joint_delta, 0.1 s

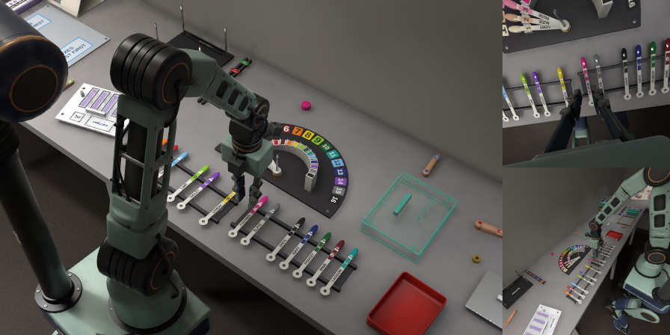R joints -15 12 -5 131 3 36 -3, 371 64 90, 1 1 -100, 19 -98 -1, 23. Torso joints 309. Base. Camera -277 -563 1238, 47 45 -76, 69 -72 0

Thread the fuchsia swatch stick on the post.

R499519495526502460524500 B500500500
